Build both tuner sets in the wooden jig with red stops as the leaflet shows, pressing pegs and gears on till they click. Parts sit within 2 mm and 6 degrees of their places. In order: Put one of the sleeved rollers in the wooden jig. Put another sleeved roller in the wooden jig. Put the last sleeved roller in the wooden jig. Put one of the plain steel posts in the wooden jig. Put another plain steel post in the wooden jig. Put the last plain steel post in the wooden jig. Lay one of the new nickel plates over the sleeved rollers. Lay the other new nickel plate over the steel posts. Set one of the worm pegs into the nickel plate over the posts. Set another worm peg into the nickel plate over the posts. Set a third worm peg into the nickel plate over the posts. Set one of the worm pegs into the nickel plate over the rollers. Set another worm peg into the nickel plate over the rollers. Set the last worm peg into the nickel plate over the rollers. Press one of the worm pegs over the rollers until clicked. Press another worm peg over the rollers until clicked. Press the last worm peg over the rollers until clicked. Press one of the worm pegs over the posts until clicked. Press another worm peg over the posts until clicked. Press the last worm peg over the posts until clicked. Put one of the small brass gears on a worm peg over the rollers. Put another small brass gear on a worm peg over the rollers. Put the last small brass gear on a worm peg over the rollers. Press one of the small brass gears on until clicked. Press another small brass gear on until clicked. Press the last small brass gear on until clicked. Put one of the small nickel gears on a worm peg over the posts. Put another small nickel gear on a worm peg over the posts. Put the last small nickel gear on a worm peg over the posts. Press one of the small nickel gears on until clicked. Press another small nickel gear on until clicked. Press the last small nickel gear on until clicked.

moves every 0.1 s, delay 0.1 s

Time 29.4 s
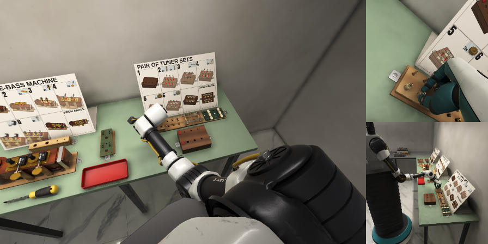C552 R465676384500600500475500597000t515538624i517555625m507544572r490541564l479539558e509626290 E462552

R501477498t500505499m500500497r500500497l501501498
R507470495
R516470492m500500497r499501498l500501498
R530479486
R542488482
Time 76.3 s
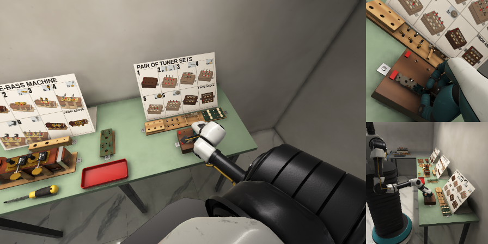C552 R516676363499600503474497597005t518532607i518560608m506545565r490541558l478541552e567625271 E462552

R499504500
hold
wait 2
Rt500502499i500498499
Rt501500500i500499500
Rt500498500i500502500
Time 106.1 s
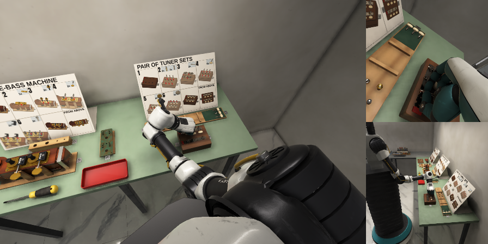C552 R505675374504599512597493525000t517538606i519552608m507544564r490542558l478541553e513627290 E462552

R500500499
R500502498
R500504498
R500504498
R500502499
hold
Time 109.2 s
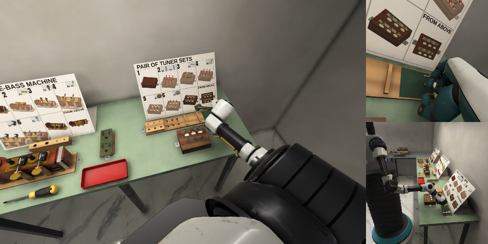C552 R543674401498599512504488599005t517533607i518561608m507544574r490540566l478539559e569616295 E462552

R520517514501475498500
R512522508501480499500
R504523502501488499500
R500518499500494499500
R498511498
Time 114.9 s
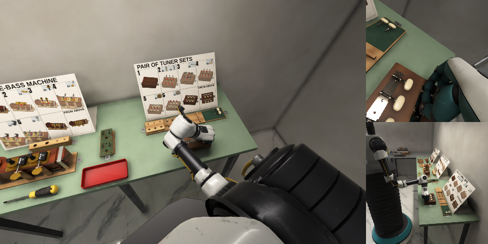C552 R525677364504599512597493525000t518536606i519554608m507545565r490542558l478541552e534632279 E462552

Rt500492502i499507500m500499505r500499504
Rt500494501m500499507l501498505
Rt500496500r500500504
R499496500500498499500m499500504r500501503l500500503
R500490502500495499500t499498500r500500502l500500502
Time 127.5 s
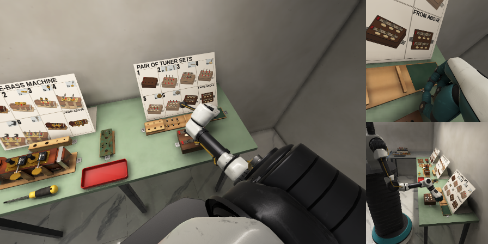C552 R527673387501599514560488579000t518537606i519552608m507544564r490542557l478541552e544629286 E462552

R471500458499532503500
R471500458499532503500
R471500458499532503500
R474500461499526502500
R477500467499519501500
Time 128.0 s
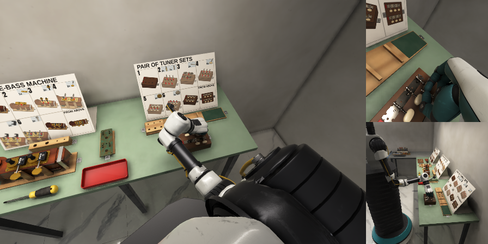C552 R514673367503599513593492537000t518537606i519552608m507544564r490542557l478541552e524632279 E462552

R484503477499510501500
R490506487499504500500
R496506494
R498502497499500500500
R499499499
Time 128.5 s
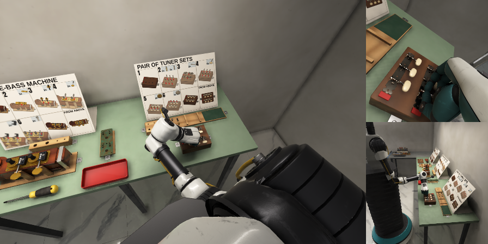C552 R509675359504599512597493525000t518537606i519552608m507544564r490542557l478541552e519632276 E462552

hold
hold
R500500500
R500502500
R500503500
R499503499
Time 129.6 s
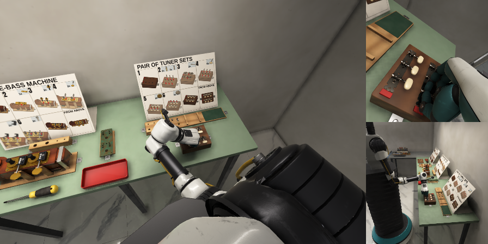C552 R508677360504599512597493525000t518537606i519552608m507544564r490542557l478541552e519632276 E462552

Rt500499500i500501500
Rt500497500i499503500
Rt500494500i499506500
Rt500492502i499508500m500501503r500499504l500500502
Rt500495501m500500504l500499503
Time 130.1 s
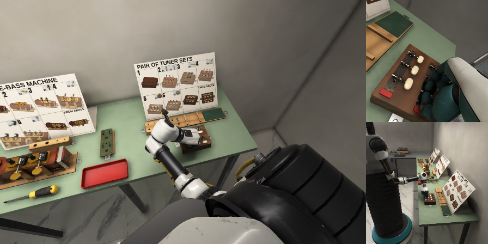C552 R509677360504599512597493525005t518532606i518558608m507545565r490541558l478541552e519632276 E462552

Rt500500501m500500506
R500498499t500502500m500500505r500500502l501497504
R501492500500496500500t500502500m500499505r500500502l501498503
R502486500500491500500m499499504r500500502l501499503
R505484501499482499500m499500502r500500502
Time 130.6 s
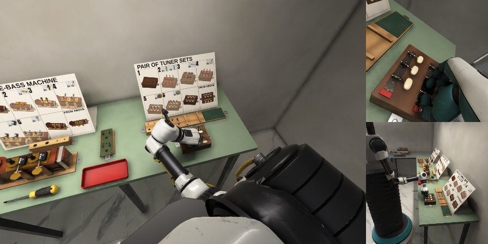C552 R509675360503599512596493528005t518532607i518561608m507544572r490541563l479538557e520632275 E462552

R508486501498474499500m500500501r500500502
R511490502498470498500r500500502l500500501
R512492503498469498500
R513493504498468499500r500500501l500501501
R513492504498468499500
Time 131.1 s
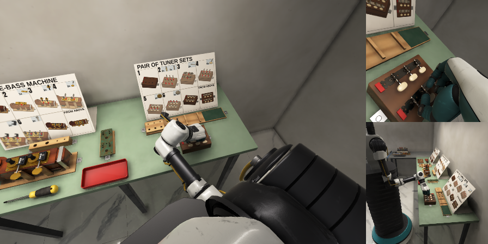C552 R513671361501600509574493567005t518533606i518561608m507544574r490541565l478538559e534634269 E462552

R512493503498468499500
R512493503498468499500
R512493503497468499500
R512492504497468499500
R512493504498468499500
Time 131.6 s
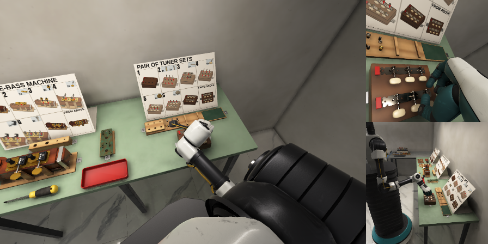C552 R520668363499600504528496596005t518533606i518561608m507544574r490541566l478539559e559629270 E462552

R512493504498469499500
R512493504498470499500
R510493503498472499500
R506495502498481499500
hold
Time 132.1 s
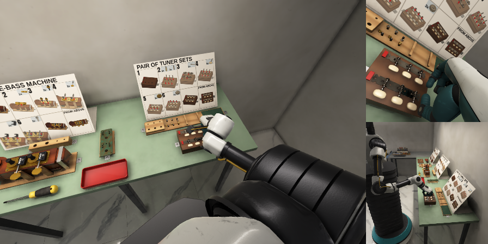C552 R525665364500600500478500598005t518533606i518561608m507544574r490541566l478539559e585611280 E462552

hold
hold
hold
hold
hold
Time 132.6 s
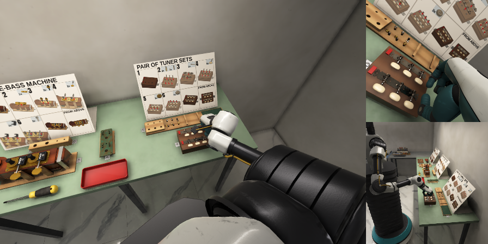C552 R526665364500600500475500597005t518533606i518561608m507544574r490541566l478539559e585610280 E462552

R499500501
hold
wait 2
Rt504502501i500503502m500500501
Rt524513502i498520509m499500514r500499507l500500501
Rt541529495i500551507m497529546r499507532l500500516
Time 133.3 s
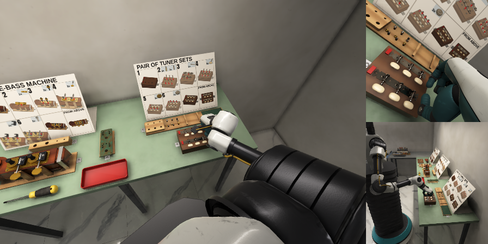C552 R526665364500600500475500597005t520534607i518564610m506543575r490540566l478539560e585611280 E462552

Rt541545482i504566494m497582544r495547553l493522540
Rt521551470i507557479m499601513r494592532l481565536
Rt498545469i509531481m501574485r494590500l482576511
Rt488528481i506512489l488558485
Rt490511493i502500501m500506495l497522486
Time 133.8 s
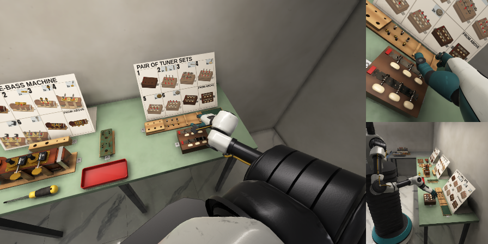C552 R526665365500600500475500597031t564598577i525642599m504645610r483632609l461608598e585611280 E462552

Rt496494505i494477519m499480512r500494504
Rt496478513i491445530m499433515r502454517l502481512
Rt486464512i492419522m501405482r506413497l511439510
Rt473456503i497434508m503425456r507417459l517424480
Rt472462496i501463498m502466458r504453449l513446458
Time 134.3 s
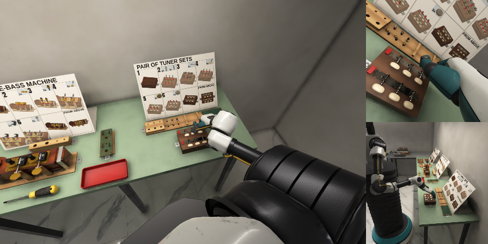C552 R526665364500600500475500597000t546576587i515574629m505560609r488567613l467575604e585611280 E462552

Rt480477497i501490498r502489467l509482463
Rt492491497i500498499m500498493
Rt498497499i500498500m500500495r500500496l501500496
R498503499t498497497i500496499
R496510499i500496499
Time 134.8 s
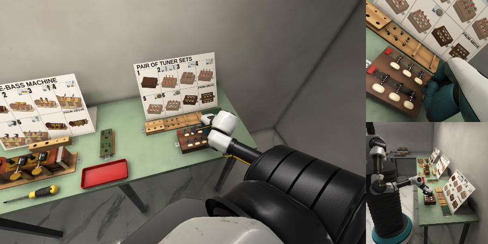C552 R526665364500600500475500597000t523546582i517553626m506543575r490541567l477539560e585611280 E462552

R496514498i501496499
R497514499
R498511499i500499500
R499508500
R499507500
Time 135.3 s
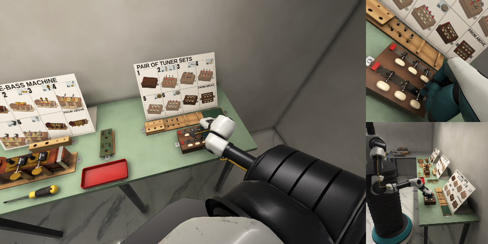C552 R525672364500600500475500597000t521544580i517547624m506544575r490540566l478539560e580616277 E462552

R500509499
R500512498
R501517496
R501519495
Ri500503501
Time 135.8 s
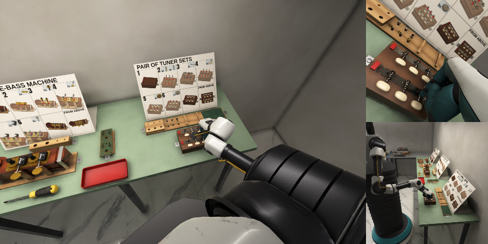C552 R524673366500600502474498597000t521543580i518544623m506544575r490540566l478539560e578618277 E462552

hold
Rt500501500i499507502
Ri499508503
R502517494i498509503
R501511495i498510503
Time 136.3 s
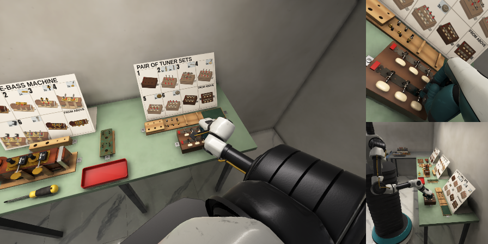C552 R524673366500600502474498597000t521543580i518544623m506544575r490540566l478539560e578618277 E462552

R500503496i499507502
R500497498i499507502
R497491498i499507502
R487489496i499507502
R477491493i499503501
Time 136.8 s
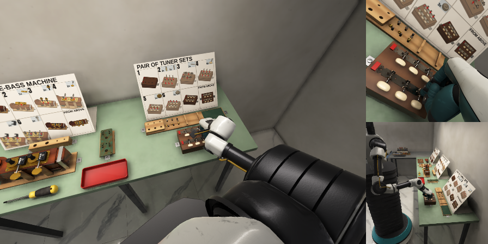C552 R523670363500600500475500597000t521544580i517549625m506544575r490540566l478539560e579617276 E462552

R476499493i500499500
R481505495
R490507498
R496506500
R500508499
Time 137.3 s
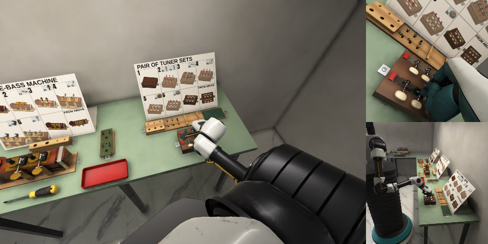C552 R516672362500600500475500597000t521544580i517547624m506544575r490540566l478539560e569624273 E462552

R501510498
R502515496
R502518496i500502501
R502519495i499503501
Ri499505502
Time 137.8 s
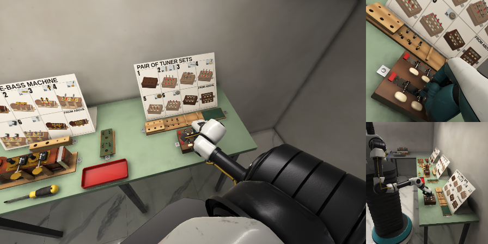C552 R516673364499600503474497597000t521544580i518544623m506544575r490540566l478539560e568624273 E462552

Ri499505502
hold
hold
R502511495i499507502
R501503495
R501497497i499508503
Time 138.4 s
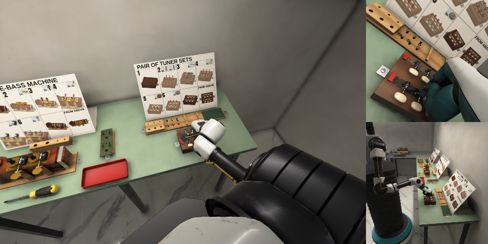C552 R516672363499600501475498597000t521544580i518546624m506544575r490540566l478539560e568624273 E462552

R498491498i499508503
R488490496i499508502
R477492493i500497499
R475499493i501495498
R481504495i500497499
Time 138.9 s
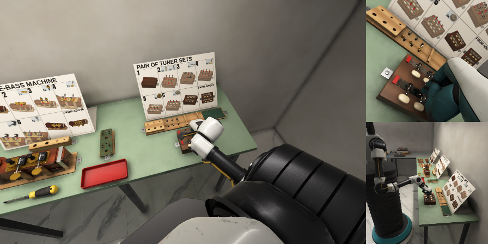C552 R510670360500600500475500597000t521544580i517548625m506544575r490540566l478539560e561628270 E462552

R490507498
R497507499
R500508499
R501510498
R501514497i500502501
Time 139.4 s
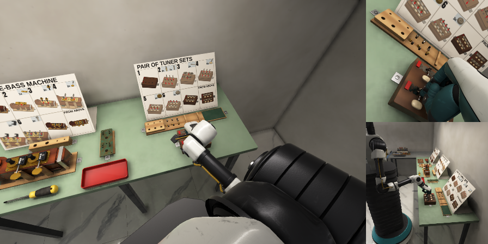C552 R508673360500600500475499597000t521544580i518545624m506544575r490540566l478539560e557629269 E462552

R502518496
R502519495i500503501
Ri499505502
Ri499506502
hold
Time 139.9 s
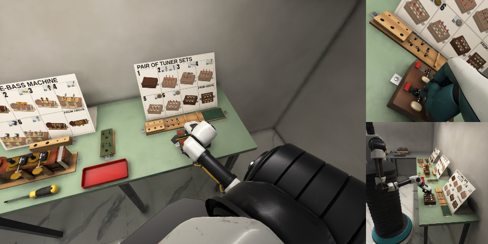C552 R508673362499600503475497597000t521544580i518543623m506544575r490540566l478539560e557630270 E462552

hold
R501511495i499506502
R501503497i499506502
R500496498i499507502
R500490499i499507502
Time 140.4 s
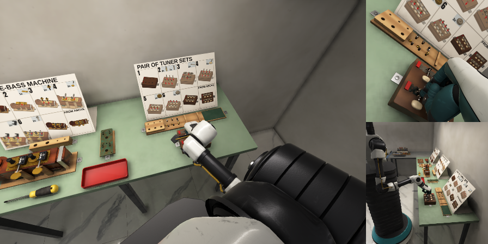C552 R508672360500600500475500597000t521544580i517546624m506544575r490540566l478539560e558629270 E462552

R498488502i499508502
R497489507i499503501
R494493517i500499500
R492497526
R490499530
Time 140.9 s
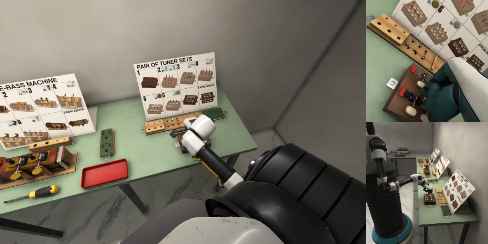C552 R506669366500600500475500597000t521544580i517548625m506544575r490540566l478539560e555629275 E462552

R491501528
R494504519
R496507509
R498507502
R499506500
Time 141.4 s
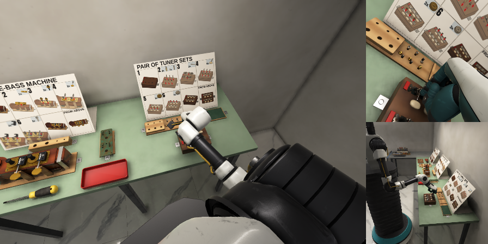C552 R504672374500600499475501597000t521544580i517548625m506544575r490540566l478539560e550629281 E462552

R500507499
R501510498
R501515497
R502518495i500503501
R502519494
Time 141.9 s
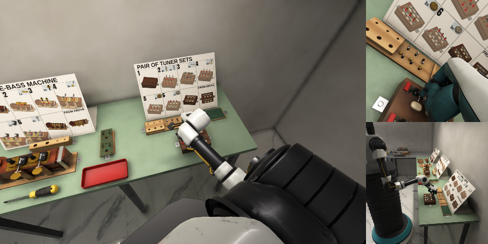C552 R504673376499600502475497597000t521544580i518544623m506544575r490540566l478539560e550630282 E462552

Ri499505502
R502519494i499506502
hold
hold
R501511495i499506502
R501503496i498509503
